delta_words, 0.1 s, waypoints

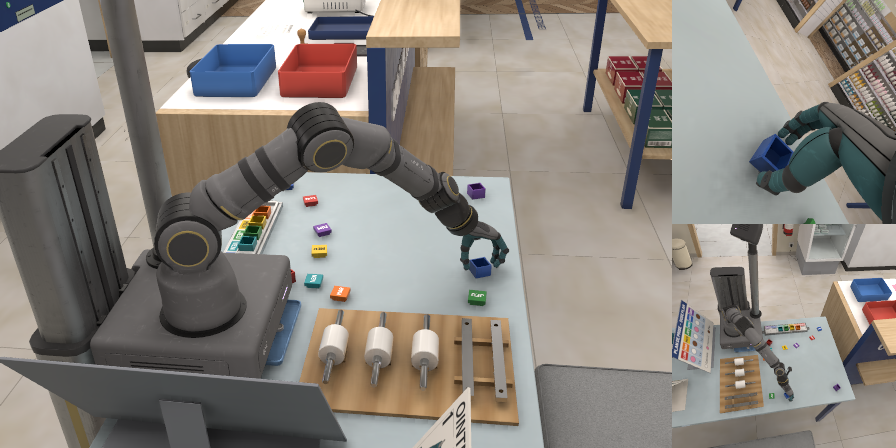R 258 817 1186, -1 100 0, 97 1 25, 48, tips 13 9 104, 18 69 105, 3 70 105. Base. Camera 1682, -3 51 86, 100 5 0

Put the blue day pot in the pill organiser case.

R right 0 cw 1 open 1t500500500i500500500 B501500500
